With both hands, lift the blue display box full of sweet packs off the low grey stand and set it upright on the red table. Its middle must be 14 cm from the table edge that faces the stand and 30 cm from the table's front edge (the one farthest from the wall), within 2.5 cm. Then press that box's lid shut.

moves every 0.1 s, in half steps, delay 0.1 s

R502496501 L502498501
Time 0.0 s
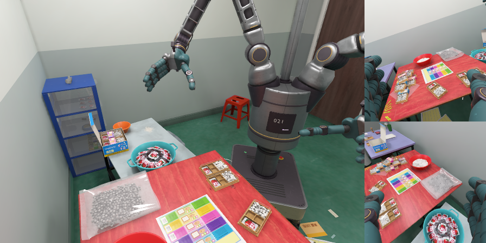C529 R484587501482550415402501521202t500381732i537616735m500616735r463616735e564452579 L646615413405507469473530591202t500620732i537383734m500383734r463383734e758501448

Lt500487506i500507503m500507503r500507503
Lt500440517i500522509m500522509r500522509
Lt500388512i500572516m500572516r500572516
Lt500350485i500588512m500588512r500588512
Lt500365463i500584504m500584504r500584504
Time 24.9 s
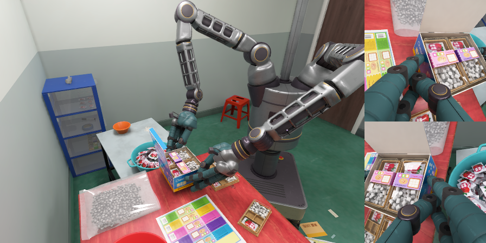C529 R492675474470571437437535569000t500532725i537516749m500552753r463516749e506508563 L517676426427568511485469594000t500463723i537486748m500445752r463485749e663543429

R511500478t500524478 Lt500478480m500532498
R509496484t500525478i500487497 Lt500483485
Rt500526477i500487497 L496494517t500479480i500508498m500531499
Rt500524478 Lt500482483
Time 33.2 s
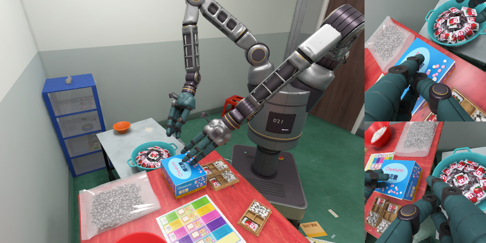C529 R491657501470571436437535569000t500532725i537515749m500552753r463514749e520486583 L513664455431572497535538586000t500465723i537486749m500444752r463485749e644515448

Rt500525477 L503508500m500532497
Rt500524478 L502496501t500480484
Rt500525478 Lt500483487m500531496
Rt500526477 Lt500483487
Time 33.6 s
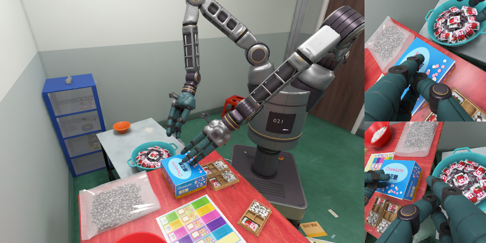C529 R491657501470571436437535569000t500532725i537515749m500552753r463514749e520487583 L513665455430572497535538585000t500464723i537486749m500446752r463485749e644516448

Rt500524478 Lt500481485
Rt500525478 Lt500484487m500531497
Rt500525477 Lt500484486m500532498r500501500
Rt500524478 Lt500485487m500533498
Rt500525478 L504488501m500533498
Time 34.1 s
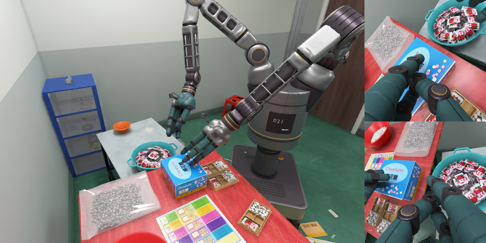C529 R491657501470571436437535569000t500532725i537515749m500552753r463514749e520486583 L513665455430572497535538585000t500462722i537486749m500445751r463485749e644516448

Rt500526477 L504476501t500485486m500531499
Rt500524478 L504456501
Rt500525478 L506438500m500532498
Rt500525477 L518426494t500477480m500528498
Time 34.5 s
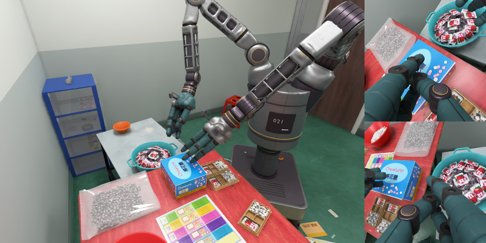C529 R491657501470571436437535569000t500532725i537515749m500552753r463514749e520486583 L514659455430572497535538585000t500465723i537486749m500444752r463486749e645512449

Rt500524478 L536422486m500532497
Rt500525478 L555428479t500480484m500529497
Rt500525477 L566436472500500500500t500484488m500532497
Rt500524478 L567448471t500481485m500531496
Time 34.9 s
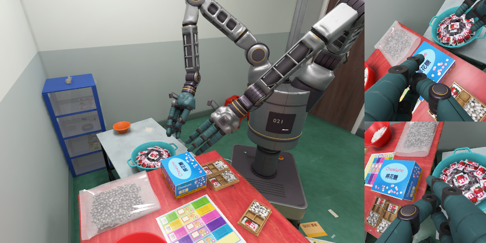C529 R491657501470571436437535569000t500532725i537515749m500552753r463514749e520486583 L522645452430572496535538586000t500463722i537486749m500445752r463486749e654500451

Rt500525478 L561458475t500478481m500531497
Rt500525477 L550468482t500484486
Rt500524478 L539476486t500483485m500534498
Rt500525478 L523484491t500485486
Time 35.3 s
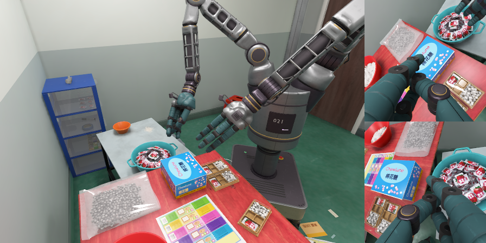C529 R491657501470571436437535569000t500532725i537515749m500552753r463514749e520487583 L533637447430572496535538586000t500462722i537486749m500445751r463486749e667492449

Rt500525477 Lt500486487m500533498
Rt500524478 Lt500483485m500532498
Rt500525478 Lt500480484
Rt500525477 Lt500482485m500531497
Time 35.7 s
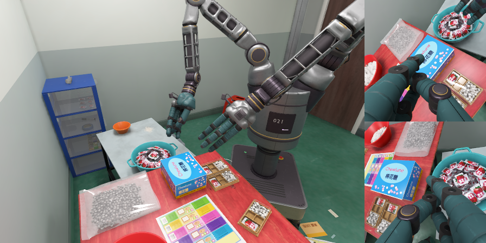C529 R491657501470571436437535569000t500532725i537515749m500552753r463514749e520487583 L534636446430572497535538586000t500463722i537486749m500445752r463486749e671491448

Rt500524478 Lt500481485
Rt500525478 Lt500484487m500532496
Rt500525477 Lt500482486m500531497
Rt500524478 Lt500485487
Rt500525478 Lt500483485m500533497
Lm500533498
Rt500524479
Lt500483485m500533499
Rt500525478 Lm500532498
Rt500524479 Lt500482484
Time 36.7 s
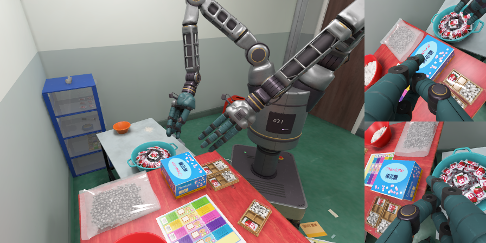C529 R491657501470571436437535569000t500532725i537515749m500552753r463514749e520486583 L534636446430572497535538586000t500463722i537486749m500444752r463486749e671491449

Rt500524478 Lt500482485m500530498
Rt500525477 Lt500484487m500531497
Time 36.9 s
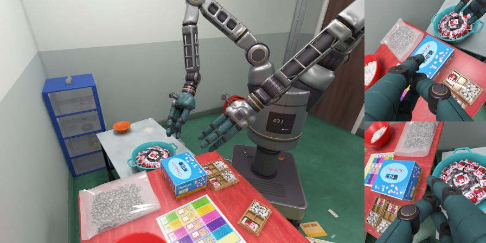C529 R491657501470571436437535569000t500532725i537515749m500552753r463514749e520486583 L534636446430572497535538586000t500463723i537486749m500444752r463486749e671491449

Rt500524479 Lt500481485m500532496
Lt500483487
Rt500525479m500472497 Lt500482485m500531497
Rt500524480m500472499 Lt500484486m500533497
Rt500524479 Lt500486488m500534497
Rt500524478m500474499 Lt500486487m500534498
Rt500523480m500476499
Rm500471498 Lm500533498
Rt500524480 Lm500531499
Rt500523481 Lm500531498
Rt500523482m500472497
Rt500524480m500472498 Lt500484487m500529498
Rt500522481m500475499 Lm500530497
Rt500522481m500472499
Rm500474499 Lt500484488m500531496
Rt500521482m500469497 Lt500484487m500530497
Rt500523481 Lt500480484
done
